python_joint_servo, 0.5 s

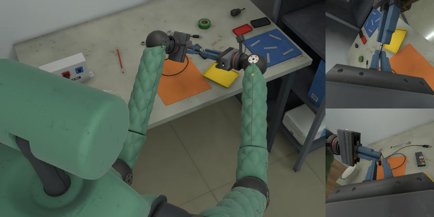R joints 39 6 -19 67 -90 67 -57, 963 40 180, 18 97 -17, 94 -22 -27, 18. L joints 29 -10 5 90 20 -74 76, 964 86 178, 66 -47 -59, -67 -1 -74, 7. Torso joints 802. Camera -128 -294 1224, 57 28 -77, 40 -92 -4
right.servo_j([0.676, 0.096, -0.332, 1.166, -1.574, 1.173, -0.990])
right.gripper.move(0.018)
left.servo_j([0.505, -0.182, 0.086, 1.578, 0.358, -1.298, 1.330])
left.gripper.move(0.007)
torso.move(0.802)

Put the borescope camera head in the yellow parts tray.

right.servo_j([0.676, 0.099, -0.336, 1.163, -1.559, 1.169, -2.089])
left.gripper.move(0.000)
